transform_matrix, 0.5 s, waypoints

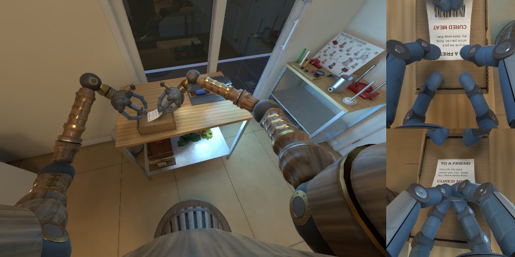R 726 114 136, -17 75 -64, 73 -34 -60, 1, tips 0 -9 179, 11 1 179, 0 12 179, -12 1 179. L 716 227 147, 4 -57 -82, -66 -63 40, 46, tips 0 33 179, 33 0 179, 0 -33 179, -33 0 179. Base. Camera 111 -9 756, 58 -8 -81, -13 -99 0
right matrix: 0.661 0.730 -0.174 0.726 0.568 -0.335 0.751 0.114 0.491 -0.595 -0.637 0.136; gripper: 0.001; thumb: 0.000 -0.009 0.179; index: 0.011 0.001 0.179; middle: 0.000 0.012 0.179; ring: -0.012 0.001 0.179
left matrix: 0.750 -0.660 0.042 0.716 -0.525 -0.633 -0.569 0.227 0.402 0.405 -0.821 0.147; gripper: 0.046; thumb: 0.000 0.033 0.179; index: 0.033 0.000 0.179; middle: 0.000 -0.033 0.179; ring: -0.033 0.000 0.179
base: 0.000 0.000 0.000

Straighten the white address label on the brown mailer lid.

right matrix: 0.655 0.738 -0.162 0.726 0.609 -0.389 0.691 0.115 0.447 -0.551 -0.705 0.129; gripper: 0.000; thumb: 0.000 0.000 0.174; index: 0.001 0.000 0.173; middle: 0.001 0.004 0.174; ring: -0.003 -0.001 0.175
left matrix: 0.750 -0.660 0.042 0.716 -0.525 -0.633 -0.569 0.228 0.402 0.404 -0.822 0.146; thumb: 0.000 0.032 0.178
